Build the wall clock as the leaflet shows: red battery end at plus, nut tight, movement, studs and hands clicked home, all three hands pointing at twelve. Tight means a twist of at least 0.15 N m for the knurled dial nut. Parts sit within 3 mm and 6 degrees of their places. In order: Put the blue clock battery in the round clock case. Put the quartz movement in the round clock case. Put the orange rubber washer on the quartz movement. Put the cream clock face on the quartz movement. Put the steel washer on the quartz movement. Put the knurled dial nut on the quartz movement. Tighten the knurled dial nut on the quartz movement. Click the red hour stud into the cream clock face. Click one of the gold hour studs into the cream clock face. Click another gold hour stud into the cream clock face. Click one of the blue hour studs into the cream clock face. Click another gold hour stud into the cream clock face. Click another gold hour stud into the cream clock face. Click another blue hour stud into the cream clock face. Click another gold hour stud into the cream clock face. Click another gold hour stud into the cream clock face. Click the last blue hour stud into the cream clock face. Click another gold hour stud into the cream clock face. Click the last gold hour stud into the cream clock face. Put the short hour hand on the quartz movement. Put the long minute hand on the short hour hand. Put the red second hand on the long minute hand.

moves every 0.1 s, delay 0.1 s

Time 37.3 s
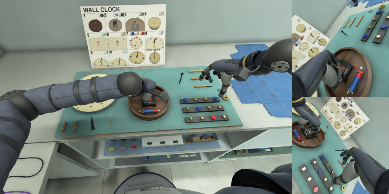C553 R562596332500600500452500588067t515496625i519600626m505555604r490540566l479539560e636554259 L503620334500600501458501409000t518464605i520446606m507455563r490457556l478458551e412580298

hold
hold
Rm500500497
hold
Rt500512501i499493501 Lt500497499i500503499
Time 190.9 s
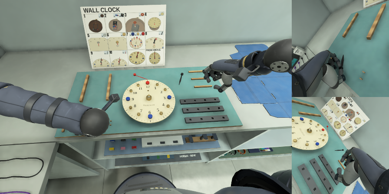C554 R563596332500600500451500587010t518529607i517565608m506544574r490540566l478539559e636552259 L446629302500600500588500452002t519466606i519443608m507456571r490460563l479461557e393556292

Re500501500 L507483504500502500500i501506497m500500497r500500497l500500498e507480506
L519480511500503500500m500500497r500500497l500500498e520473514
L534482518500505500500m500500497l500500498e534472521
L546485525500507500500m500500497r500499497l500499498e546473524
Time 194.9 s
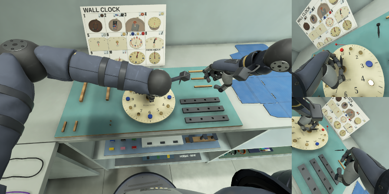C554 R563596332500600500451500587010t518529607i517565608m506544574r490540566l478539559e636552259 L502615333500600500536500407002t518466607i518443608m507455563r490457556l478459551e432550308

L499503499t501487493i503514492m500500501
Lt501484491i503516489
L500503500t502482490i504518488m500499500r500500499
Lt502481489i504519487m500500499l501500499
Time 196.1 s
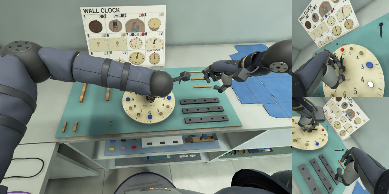C553 R563596332500600500451500587010t518529607i517565608m506544574r490540566l478539559e636551259 L502615333500600500540500408002t518466606i519443608m507455563r490457556l478459551e433550309

hold
hold
L499509500e501501500
Re500500500 L499514500
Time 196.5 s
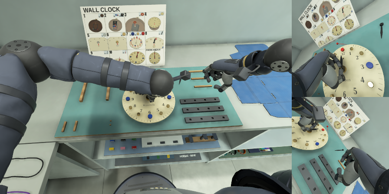C553 R563596332500600500451500587010t518529607i517565608m506544574r490540566l478539559e636551259 L502615333500600500540500408002t518466606i519443608m507455563r490457556l478459551e433550309

L499514499
hold
hold
hold
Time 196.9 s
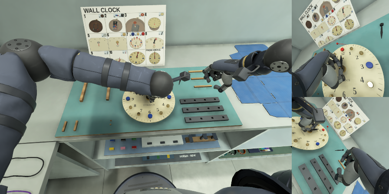C553 R563596333500600500451500587010t518529607i517565608m506544574r490540566l478539559e636552260 L502616334500600501540501409002t518466605i519442607m507455563r490457556l478459551e434550309

R496507516500490500500t499496500i499504500 L499505500t501486493i503515492
R492515532500479500500 L499498500t500495498i501506498
R488520541499473500500i500503500 L499497500t500501500i500499500
R487520541500471500500 L498495499t500503499i500498499
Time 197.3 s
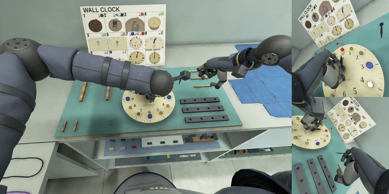C554 R560600340500600500435500576015t517525607i517568608m506544575r490540566l478539559e634552265 L502615333500600500540500408002t518466606i518443608m507455563r490457556l478459551e434549308

R487520540501470500500e480502547 L495485499500502500500t500504499i500496499
R488520542501469500500e475504547 L488475498500505500500t500507500i499492500m500501503r500501502l500501501
R488520543501469500500e468509550 L471476496500512500500t500504501i499493501m500501507r500503503l500502505
R487522543501470500500e461513551 L454482494500518500500m500502507r500502506
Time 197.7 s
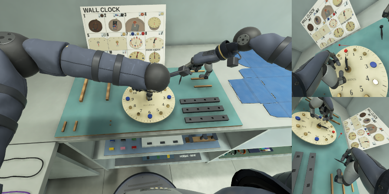C553 R555609359500600499408500540016t517525607i517569608m506544575r490540566l478539559e625553286 L498608332500600500535500406011t518472605i518436607m507456564r490458557l478459551e430545308

R486521542501470500500 L444486492500521500500t499500501m500500506r500501504
R487520539501472500500 L442487490500522499500i500499500m500500505l501500502
R491520530501478500500 L443488490499523499500r500500502l501500502
R495519520501484500500 L444489491499522500500r500500502
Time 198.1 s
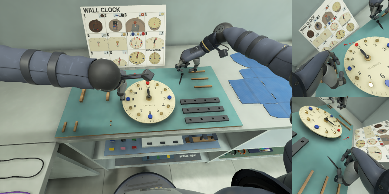C554 R550619376500600499400500498016t517525607i517569608m506544575r490540566l478539559e606560306 L475602328500600500504500400013t517473606i518433608m507457573r490460562l478461556e401541296

R499513510501491500500 L447489491500521500500r500500502l500500502e442499438
R500505504501497499500 L451489492500519500500r500500502l500500502
R501501501 L458490493500517500500r500500502
L466493494500514500500r500500502
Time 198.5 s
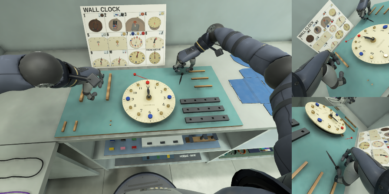C554 R548622380500600500401500486016t517525607i517569608m506544575r490540566l478539559e595564313 L453597325500600500474500403013t517473606i518433608m507457574r490460565l478461559e375540270

L479497497500508500500
L492499500
hold
L500500500500500501500
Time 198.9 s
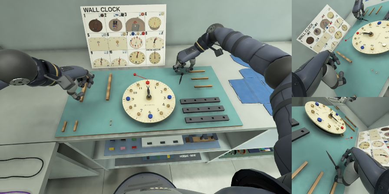C554 R549623380500600500401500487016t517525607i517569608m506544575r490540566l478539559e595564313 L446596324501600500464500407013t517473606i518433608m507457574r490460566l478461559e368542258

hold
hold
hold
hold
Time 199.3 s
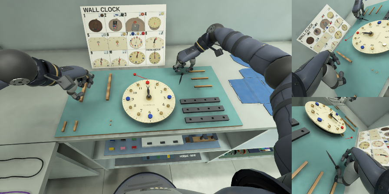C554 R549623380500600500401500487016t517525607i517569608m506544575r490540566l478539559e595564313 L445596324500600500464500407013t517473606i518433608m507457574r490460566l478461559e368542258

R501507502t500505500i500495500
R500513503
R499513502t501504500i501495500
R500510501t501502500i501495500
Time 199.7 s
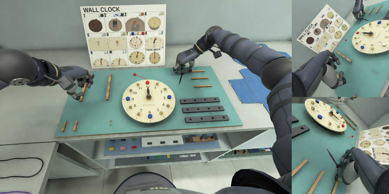C554 R548626381500600500401500487010t517529607i517565608m506544575r490540566l478539559e594565314 L445596324500600500464500407013t517473606i518433608m507457574r490460566l478461559e368542258

Ri501495500 L500500500
Rt500502500i500495500
Rt499503500i500495500
Rt500504500i501495500
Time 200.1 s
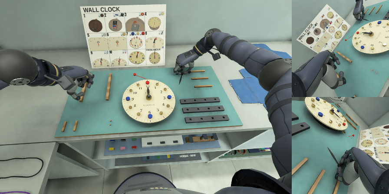C554 R549628381500600500401500487005t518531607i518559608m506544575r490540566l478539559e593566314 L445596324500600500464500407013t517473606i518433608m507457574r490460566l478461559e368542258

Rt500501499i500499499
Rt501503497i501496497m500500499r500500499l501500500
Rt501507496i501492495m500500497r500500497l501500498
Rt501510495i502490494
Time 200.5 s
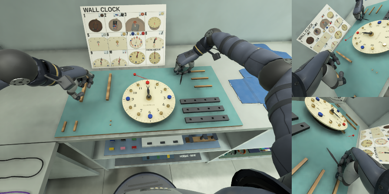C554 R549628381500600500401500487002t518533606i519557608m507544574r490540565l479540559e593566314 L445596324500600500464500407013t517473606i518433608m507457574r490460566l478461559e368542258

Rm500500497r500500497l501500497
R499499500t500511495i502488494m500500497r500500497
R499491499500502500500m500500497l500500498e505491499
R498482498500506500500m500500497r499500497l500500498
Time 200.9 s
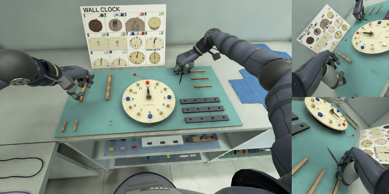C554 R548628381500600500401500487002t518534607i518557608m507544570r491540561l479540556e593566314 L445596324500600500464500407013t517473606i518433608m507457574r490460566l478461559e368542258

R496478495500516500500
R491479490500525500500t501511494m500500497r500501497l500501498
R488483485500529500500
R485489482500530500500m500500497r500501498l500501498
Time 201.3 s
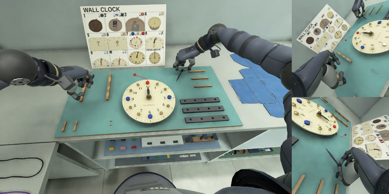C554 R546619378501600500401501514002t517534607i518557609m507544566r490541558l479540553e602561309 L445596324500600500464500407013t517473606i518433608m507457574r490460566l478461559e368542258

R483493481500531500500
R481495480500531501500i502488492m500501498r499501499l500501498e516482487
R482496480500529501500e511482491
R483496481500528501500e505490496
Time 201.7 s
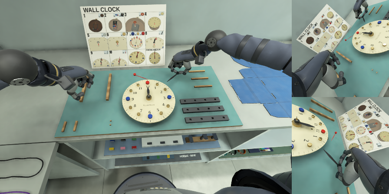C554 R538616370501600500417501556001t517534607i524556609m507545564r490542557l478541551e612554302 L445596324500600500464500407013t517473606i518433608m507457574r490460566l478461559e368542258

R483497481500529500500t502511494m500500499r500501499e502500499
R482496481500530500500
R482496481500531500500
R481495482500531501500t504511494
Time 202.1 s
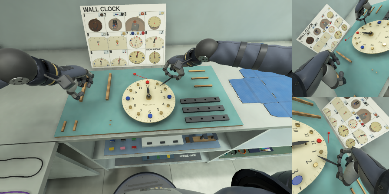C554 R531614361500600500448500586001t516534607i527554608m507545563r490543556l478542551e613552301 L445595324500600500464500407013t517473606i518433608m507457574r490460566l478461559e368542258

R482496482500531501500
R482496481500531500500t505511494i494489492
R482497481500531499500
R482497481500531499500e463499525
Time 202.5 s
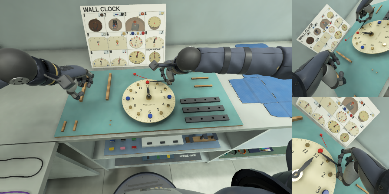C554 R523612353500600500492500600001t518534607i523556608m507545563r490543556l478542551e606553307 L445595324500600500464500407013t517473606i518433608m507457574r490460566l478461559e368542258

R481496480499531500500i499489492e458494525
R481496480499531500500e456494523
R482497480499531499500t504512493i501489494e454496521
R482497481499531499500i502491495e452487517
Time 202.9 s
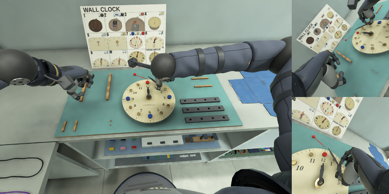C554 R515611345499600501537500593002t519533608i519555607m507545563r490543556l478542551e589552317 L445596324500600500464500407013t517473606i518433608m507457574r490460566l478461559e368542258

R482497481499530499500e451478513
R482496480499530499500i497489493e452473509 Le499499499
R483497481499529500500i500490494e455475505
R485498483499527500500e461479502
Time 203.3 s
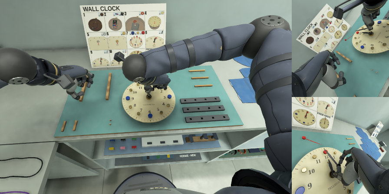C554 R508609336500600501573500568002t521533608i523555608m507545563r490543556l478542551e569545323 L445596324500600500464500407013t517473606i518433608m507457574r490460566l478461559e368542258

R490501488499518500500i496489493e474487500
R496500495499508500500e488490499
Re494490498
hold
